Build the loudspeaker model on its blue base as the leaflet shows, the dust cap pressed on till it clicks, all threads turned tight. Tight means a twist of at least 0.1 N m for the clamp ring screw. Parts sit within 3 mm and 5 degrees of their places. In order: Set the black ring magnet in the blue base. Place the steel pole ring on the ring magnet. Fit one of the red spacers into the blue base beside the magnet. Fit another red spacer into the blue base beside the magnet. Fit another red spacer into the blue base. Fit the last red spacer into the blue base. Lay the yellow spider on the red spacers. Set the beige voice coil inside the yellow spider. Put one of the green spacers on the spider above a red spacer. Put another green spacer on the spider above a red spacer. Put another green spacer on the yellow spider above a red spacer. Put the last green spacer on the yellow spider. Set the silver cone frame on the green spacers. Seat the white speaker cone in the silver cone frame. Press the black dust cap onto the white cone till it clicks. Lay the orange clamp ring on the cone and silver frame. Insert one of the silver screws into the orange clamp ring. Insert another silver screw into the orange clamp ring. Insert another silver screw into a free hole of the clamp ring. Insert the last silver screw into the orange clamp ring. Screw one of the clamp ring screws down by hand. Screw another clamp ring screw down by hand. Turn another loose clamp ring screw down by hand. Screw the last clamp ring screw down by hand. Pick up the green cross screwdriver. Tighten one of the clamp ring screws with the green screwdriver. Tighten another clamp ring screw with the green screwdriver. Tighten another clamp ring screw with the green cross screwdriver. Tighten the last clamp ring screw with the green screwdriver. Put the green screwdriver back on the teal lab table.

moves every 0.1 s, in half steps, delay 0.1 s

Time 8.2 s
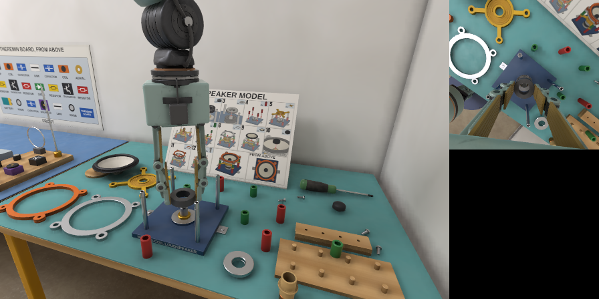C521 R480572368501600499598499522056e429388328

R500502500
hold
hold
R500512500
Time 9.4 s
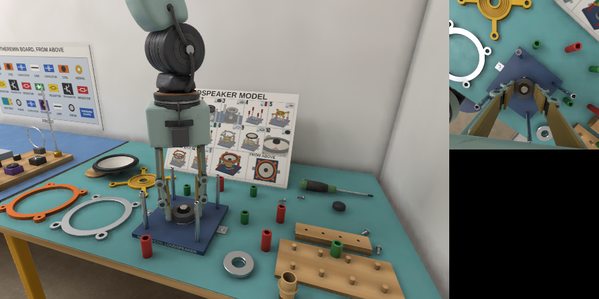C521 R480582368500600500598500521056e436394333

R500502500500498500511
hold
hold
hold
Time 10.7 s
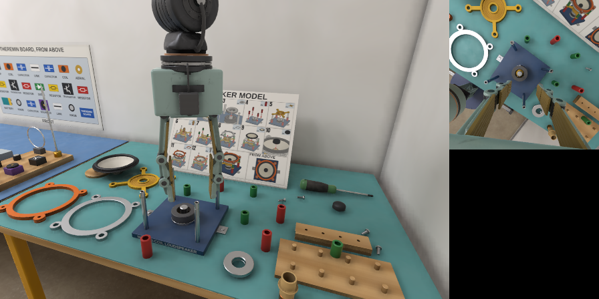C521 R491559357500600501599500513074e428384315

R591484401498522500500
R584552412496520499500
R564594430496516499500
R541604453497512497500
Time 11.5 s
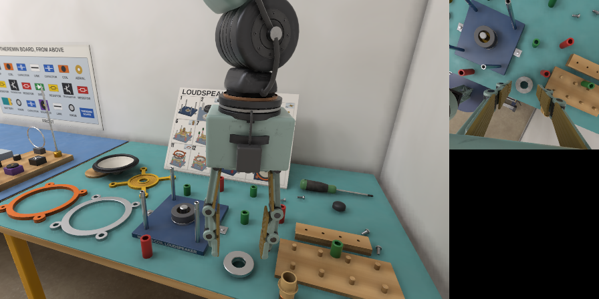C521 R511579335499600501600501496074e452395310

R500504502498500498500
R500502500
hold
hold
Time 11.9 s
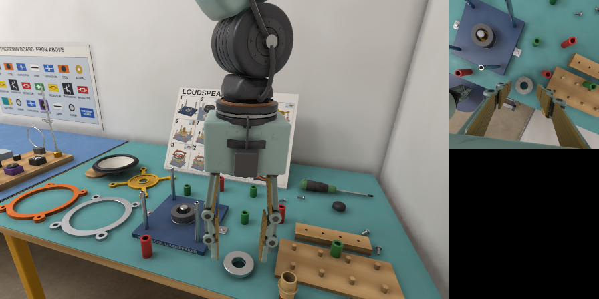C521 R511580336500600500600500496074e453396311

R500514500
R500528500
R500532500
R500522500500502500479
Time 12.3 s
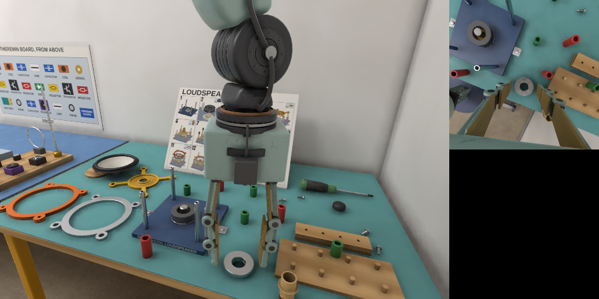C521 R511585336500600500600500496074e456399313

R500510500
hold
hold
R500498500
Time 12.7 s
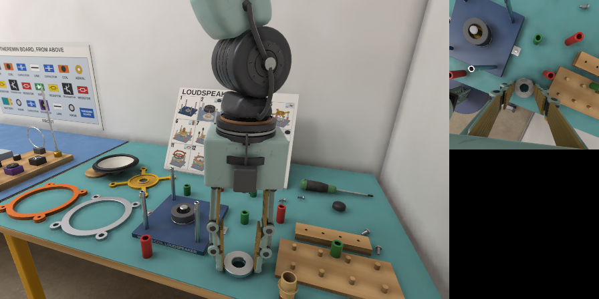C521 R511586336500600500600500495057e457400313

R500488500
R500470500
R498432500
R495398503500498500500
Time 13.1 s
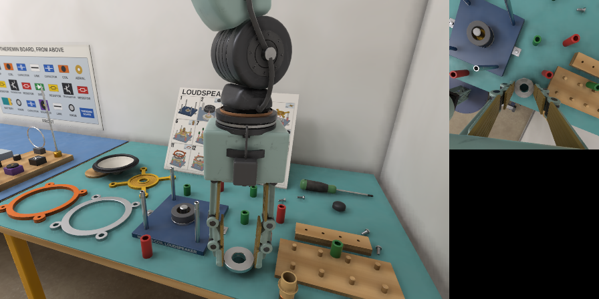C521 R511582336500600500600500495057e455398312

R482380519500494500500
R467390538500492502500
R445422564498486502500
R427458585500482502500
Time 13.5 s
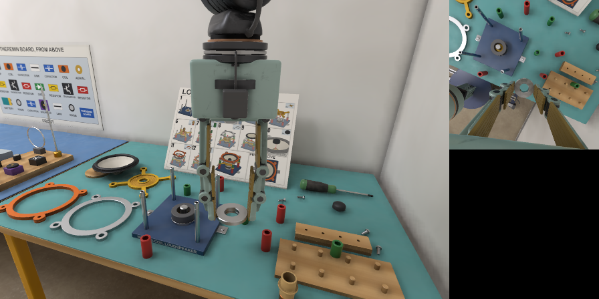C521 R504557343501600500600499502057e433384308

R414492598500478502500
R412512596501478504500
R422540588503480505500
R436560570503484505500
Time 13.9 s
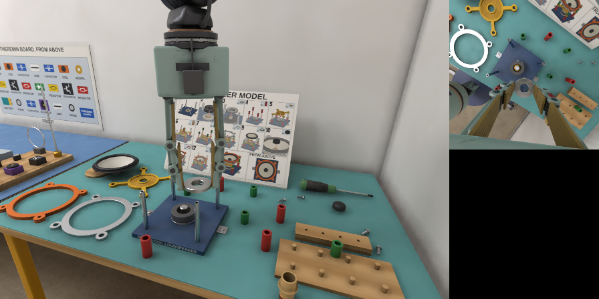C521 R488558360502600498599498515057e425383316

R459570547505490505500
R479560522
R492540507505498503500
R498520502
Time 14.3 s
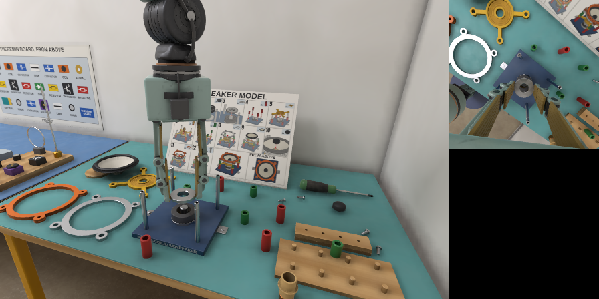C521 R480571368500600499598500521057e428388327

R500508498
hold
R500500500
hold
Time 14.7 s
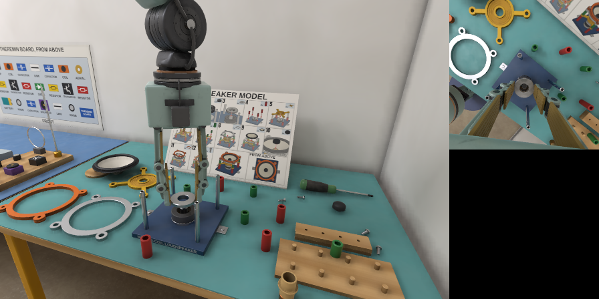C521 R480572368500600500598500522057e431389328

R500500500
R500506500
R500514500500500498500
R500524500
R500528500
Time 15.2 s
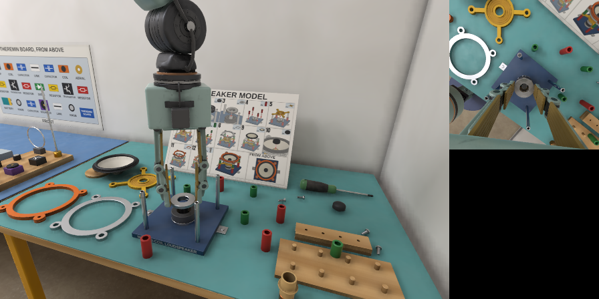C521 R480575369500600500598500522057e432390329

R500520500
R500510500
R500504500
hold
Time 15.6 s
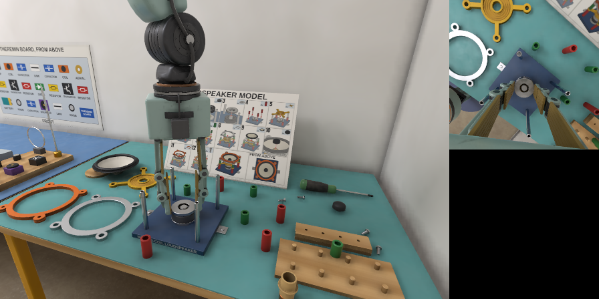C521 R480578368500600500598500522057e434392331

hold
R500502500500500500511
hold
hold
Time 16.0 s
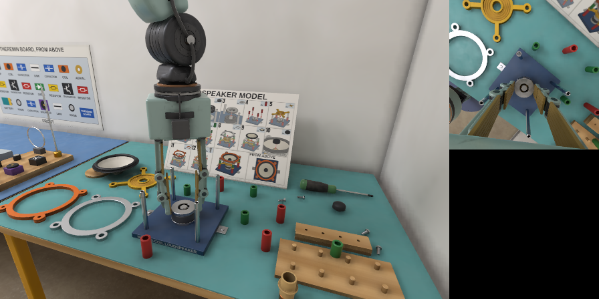C521 R480579368500600500598500522057e434392331

hold
hold
hold
R500492500
R500482500
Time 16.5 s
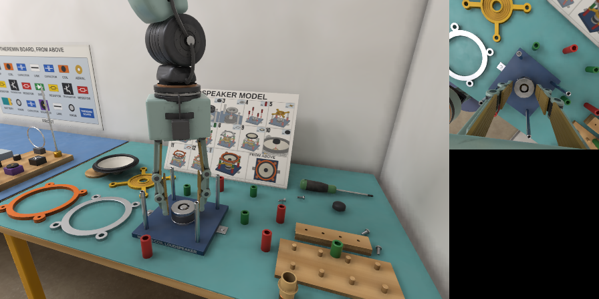C521 R480579368500600500598500522068e434392331

R497454493500502500500
R493416484500504500500
R477394462500510500468
R461402434500518500500
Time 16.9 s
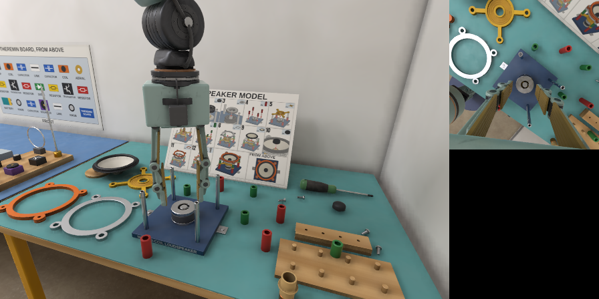C521 R479566366501600500598499520068e423383321

R451454412498526502500
R447522403498528502500
R454570419497524503500
R467578444495516503500
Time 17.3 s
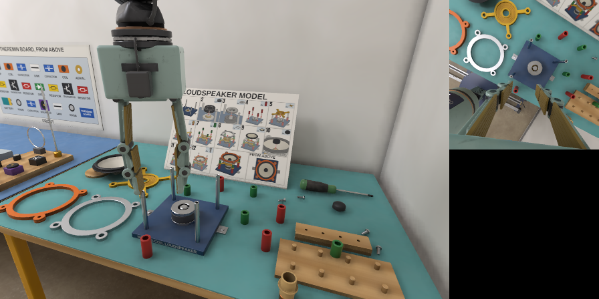C521 R471559350501600502600499504068e415377310

R482560470496508501500
R492538488
R497514495
R500504500
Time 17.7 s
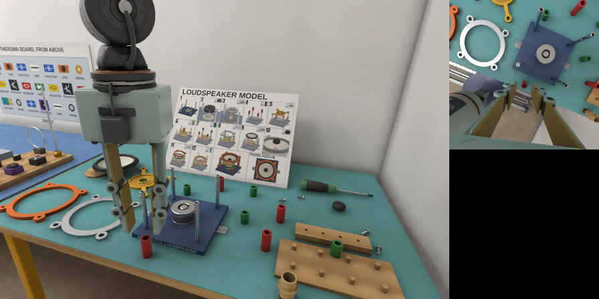C521 R466572342500600501600500496037e423381313

hold
hold
hold
R500512500
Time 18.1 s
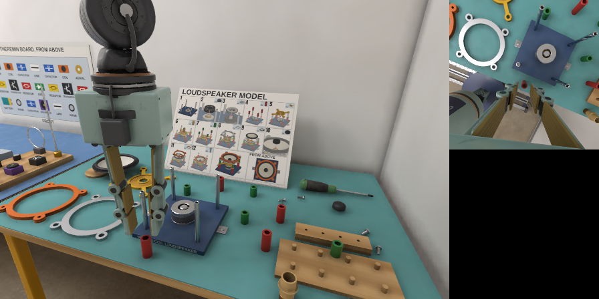C521 R466572342500600500600500496036e423381314

R500526500
R500544500
R500548500
R500538500
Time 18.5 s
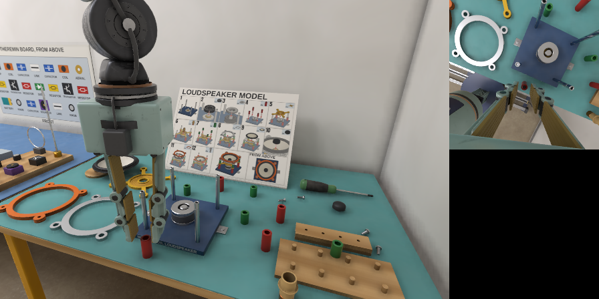C521 R466579342500600500600500496036e430386319

R500520500500500500476
hold
R500502500
hold
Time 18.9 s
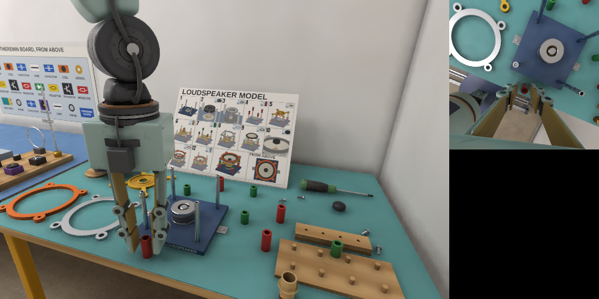C521 R466583342500600500600500496034e433387320

hold
hold
R500498500
R500490500
R500476500
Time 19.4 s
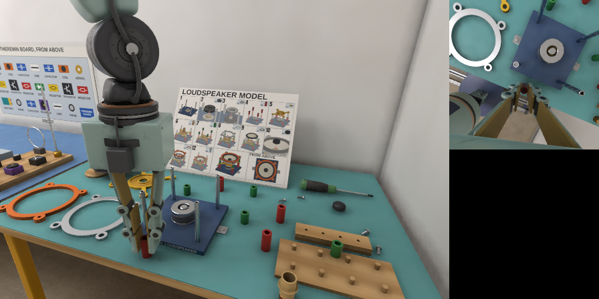C521 R466583342500600500600500496018e433387320

R498444508
R494414517
R487392540
R483392562
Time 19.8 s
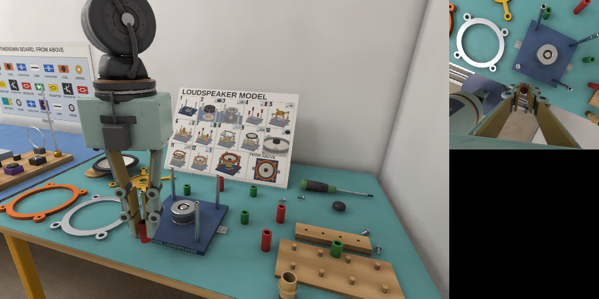C521 R465569344501600500600499496018e417378312

R481416570
R483446562
R490482539
R494502517
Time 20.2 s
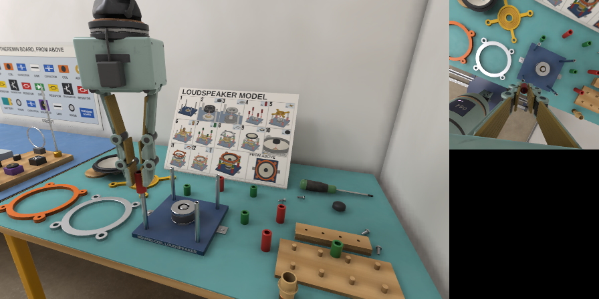C521 R462553356501600498600498496018e406375311

R499510506
hold
hold
hold
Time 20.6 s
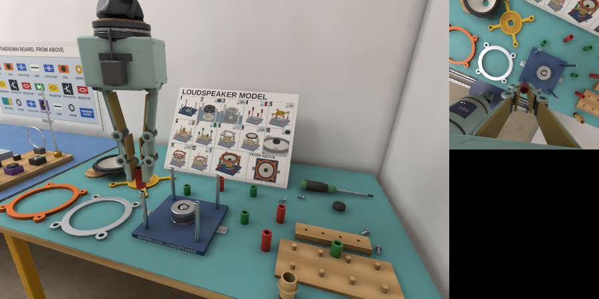C521 R461554359500600500600500496018e407375312

R500510500
R500524500
R502550500
R500568500
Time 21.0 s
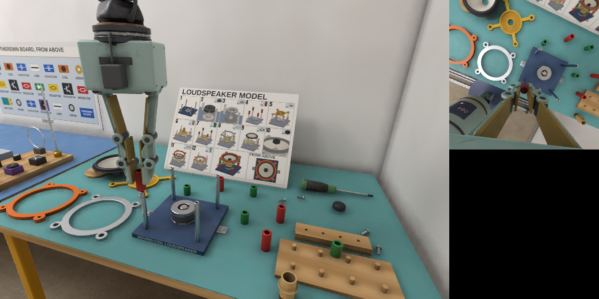C521 R461556359500600500600500496018e409376313

R500578500
R500576500
R500568500
R500554500
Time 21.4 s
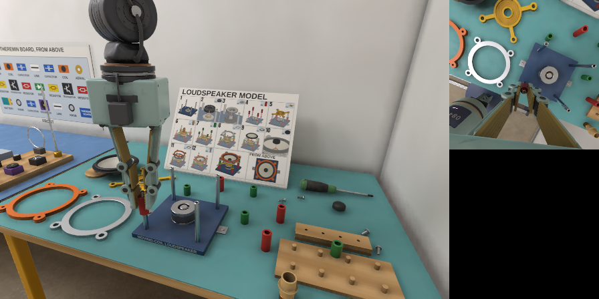C521 R461574359499600499600501496018e423385325

R500534500
R500518500
hold
hold
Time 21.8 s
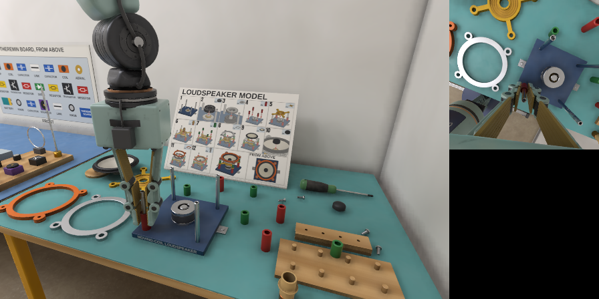C521 R461580359500600499600500496018e426387328

R500502500500500500512
hold
hold
hold
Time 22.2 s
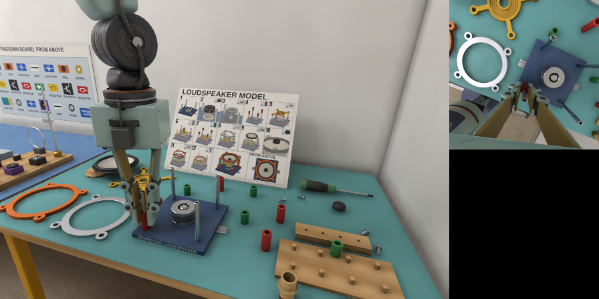C521 R461580359500600500600500496030e426387329

hold
hold
R500494500
R500482498
R500454500
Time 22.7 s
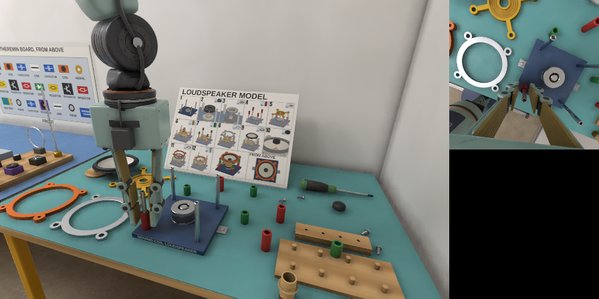C521 R461580359500600500600500496030e426387328

R503420505
R516394520500500500506
R536386540
R556408563
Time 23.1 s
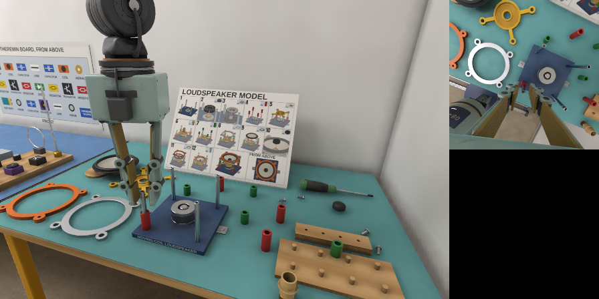C521 R462564360501600500600499496030e415379319

R574444583
R582496595
R584544597
R584574596
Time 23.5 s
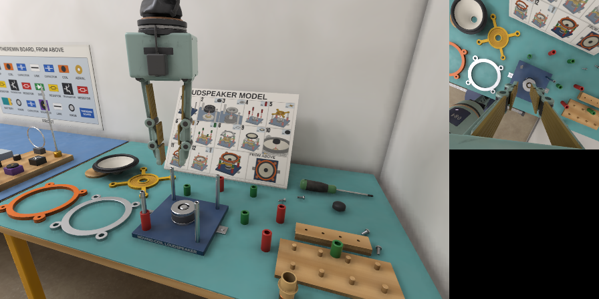C521 R476552376500600499600500496036e417381322

R584586596
R579580590
R570562582
R556536565
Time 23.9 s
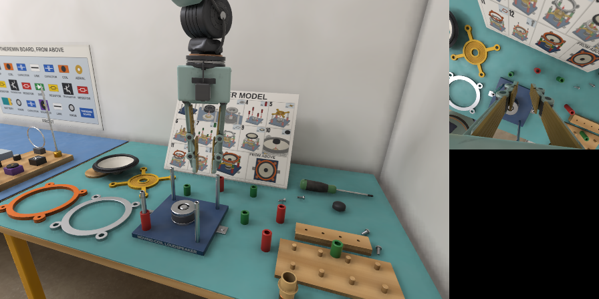C521 R493568396498600498600502496036e435398342

R534516540
R518506520
hold
R501500504
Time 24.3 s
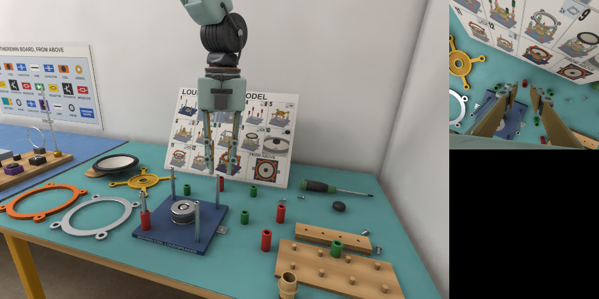C521 R502572406499600499600501496036e441405348

hold
hold
R500512500
R500528500
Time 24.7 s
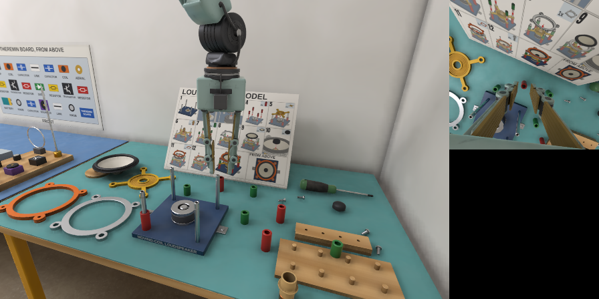C521 R502572406500600500600500496036e441405348

R500544500
R500548498
R500538500
R500522500500502500476
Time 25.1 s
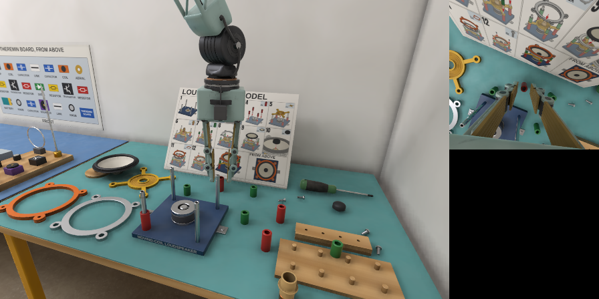C521 R502580406500600500600500496036e444409351

R500506500
hold
hold
hold
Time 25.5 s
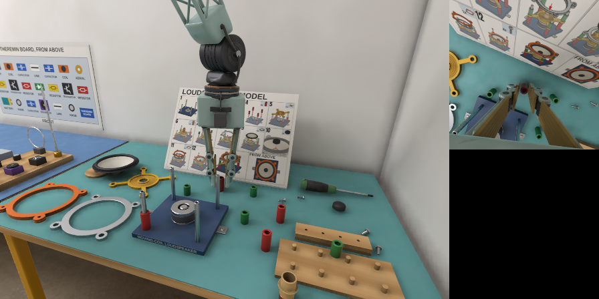C521 R502583406500600500600500495019e445410352

hold
R500498500
R500490498
R500476490
R496444469
